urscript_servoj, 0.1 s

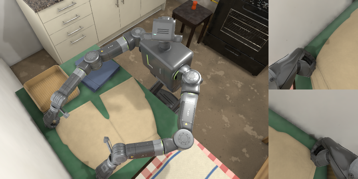R joints 94 12 -86 33 68 -53 29, 778 -163 794, 0 0 -100, 100 -2 0, 0, tips 17 47 117, 21 58 122, 4 64 123, -12 66 122, -28 68 109. L joints 89 39 -80 72 61 -57 34, 696 250 795, 0 0 -100, -100 7 0, 0, tips 17 -50 117, 20 -58 123, 4 -61 123, -12 -63 122, -28 -65 109. Torso joints 177. Base. Camera 667 475 1871, -34 -41 -85, -77 64 0
servoj([1.6342, 0.2043, -1.5072, 0.5828, 1.1798, -0.9169, 0.5083]) # right
rq_move(255) # right
set_thumb([0.017, 0.047, 0.117]) # right
set_index([0.021, 0.058, 0.122]) # right
set_middle([0.004, 0.064, 0.123]) # right
set_ring([-0.012, 0.066, 0.122]) # right
set_little([-0.028, 0.068, 0.109]) # right
servoj([1.5458, 0.6822, -1.4042, 1.2512, 1.0641, -0.9982, 0.5960]) # left
rq_move(255) # left
set_thumb([0.017, -0.050, 0.117]) # left
set_index([0.020, -0.058, 0.123]) # left
set_middle([0.004, -0.061, 0.123]) # left
set_ring([-0.012, -0.063, 0.122]) # left
set_little([-0.028, -0.065, 0.109]) # left
set_torso([0.177])
set_base([0.000, 0.000, 0.0000])

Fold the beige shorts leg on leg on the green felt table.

servoj([1.6345, 0.2192, -1.5106, 0.6146, 1.1706, -0.9216, 0.5283]) # right
set_thumb([0.018, 0.060, 0.111]) # right
set_index([0.020, 0.048, 0.119]) # right
set_middle([0.004, 0.057, 0.122]) # right
set_ring([-0.012, 0.061, 0.122]) # right
set_little([-0.028, 0.063, 0.109]) # right
servoj([1.5435, 0.6904, -1.4039, 1.2642, 1.0612, -1.0000, 0.6021]) # left
set_thumb([0.017, -0.049, 0.118]) # left
set_index([0.021, -0.052, 0.122]) # left
set_middle([0.004, -0.059, 0.123]) # left
set_ring([-0.012, -0.058, 0.122]) # left
set_little([-0.028, -0.060, 0.109]) # left
